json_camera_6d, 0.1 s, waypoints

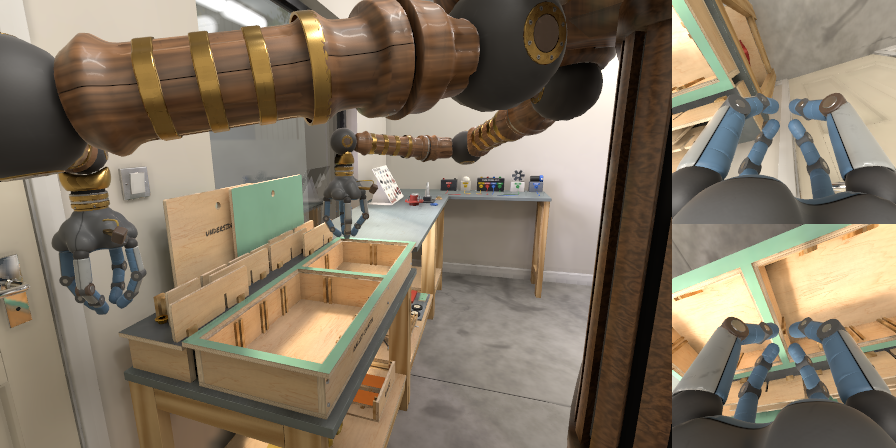R 31 24 1179, 3 98 22, -99 6 -10, 27, tips 0 -24 179, 24 0 179, 0 23 178, -24 0 179. L -439 147 707, 4 98 22, 11 21 -97, 27, tips 0 24 178, 24 0 179, 0 -23 178, -23 0 178. Base. Camera 452, -3 -98 -22
{"right": {"position": [0.031, 0.024, 1.179], "rotation": [0.111, 0.212, -0.971, -0.993, 0.056, -0.102], "gripper": 0.027, "thumb": [0.000, -0.024, 0.179], "index": [0.024, 0.000, 0.179], "middle": [0.000, 0.023, 0.178], "ring": [-0.024, 0.000, 0.179]}, "left": {"position": [-0.439, 0.147, 0.707], "rotation": [0.993, -0.059, 0.100, 0.110, 0.212, -0.971], "gripper": 0.027, "thumb": [0.000, 0.024, 0.178], "index": [0.024, 0.000, 0.179], "middle": [0.000, -0.023, 0.178], "ring": [-0.023, 0.000, 0.178]}, "base": [0.000, 0.000, 0.000]}

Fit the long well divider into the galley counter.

{"right": {"position": [0.031, 0.024, 1.179], "rotation": [0.126, 0.209, -0.970, -0.992, 0.059, -0.116], "gripper": 0.027, "thumb": [0.000, -0.024, 0.179], "index": [0.024, 0.000, 0.178], "middle": [0.000, 0.023, 0.179], "ring": [-0.024, 0.000, 0.178]}, "left": {"position": [-0.440, 0.147, 0.708], "rotation": [0.993, -0.060, 0.100, 0.110, 0.211, -0.971], "gripper": 0.028, "thumb": [0.000, 0.024, 0.179], "index": [0.023, 0.000, 0.178], "middle": [0.000, -0.024, 0.178], "ring": [-0.023, 0.000, 0.178]}, "base": [0.018, -0.051, 0.030]}
